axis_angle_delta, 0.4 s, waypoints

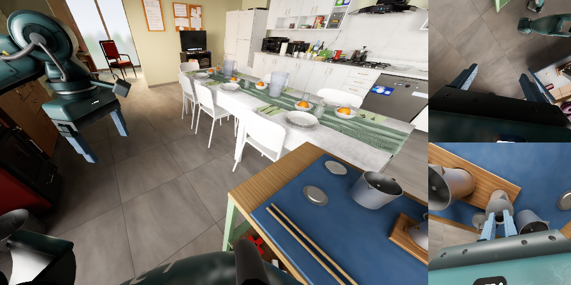R 365 -539 977, -1 1 -100, 13 99 1, 17. L 334 321 1092, 0 0 -100, -100 2 0, 92. Base. Head 11 39. Camera 113 17 1311, 77 15 -62, 19 -98 0

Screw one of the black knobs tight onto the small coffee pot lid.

right position: -0.1 -0.1 0.0; rotation: 0.35 0.41 -0.85 1.2; gripper: 0.0
left position: 0.0 -0.1 0.0; rotation: 0.58 0.81 0.06 0.1
base: 0.0 0.0 0.0
